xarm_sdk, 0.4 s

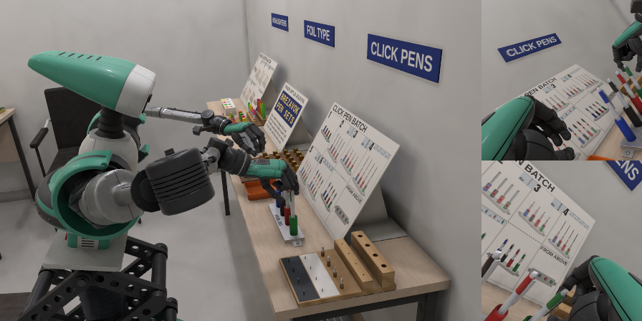R 526 -125 938, 40 -7 -91, 90 -15 41, 16, tips 15 25 124, 15 69 125, 7 43 74, -10 40 66, -21 39 60. L 503 195 939, 44 -52 -74, -56 48 -67, 8, tips 15 -35 125, 21 -58 125, 4 -59 126, -12 -59 122, -28 -61 110. Base. Camera 301 -1034 1446, 11 91 -40, 98 -16 -8
right.set_servo_cartesian([525.8, -125.1, 938.2, 155.8, 0.3, 80.1])
right.set_gripper_position(138)
right.move_thumb(14.8, 25.5, 124.2)
right.move_index(14.9, 68.9, 125.4)
right.move_middle(6.5, 43.3, 74.4)
right.move_ring(-9.7, 39.9, 65.9)
right.move_little(-21.0, 38.8, 59.6)
left.set_servo_cartesian([502.8, 195.4, 938.8, -137.5, -4.4, -135.0])
left.set_gripper_position(74)
left.move_thumb(15.4, -35.2, 124.6)
left.move_index(21.0, -58.5, 125.3)
left.move_middle(4.1, -58.6, 125.5)
left.move_ring(-12.5, -59.1, 121.8)
left.move_little(-27.6, -60.9, 109.5)
base.move(0.0, 0.0, 0.0)

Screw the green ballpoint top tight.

right.set_servo_cartesian([537.7, -131.2, 940.8, 167.8, 0.6, 90.9])
right.set_gripper_position(134)
right.move_thumb(14.7, 25.7, 124.1)
right.move_index(14.7, 68.5, 125.3)
right.move_middle(6.4, 43.4, 73.8)
right.move_little(-20.8, 38.7, 59.6)
left.set_servo_cartesian([502.6, 195.1, 939.2, -137.6, -4.4, -134.9])
left.move_thumb(15.3, -34.8, 124.6)
left.move_index(21.0, -58.0, 125.9)
left.move_middle(4.1, -58.9, 125.5)
left.move_ring(-12.5, -59.0, 121.8)
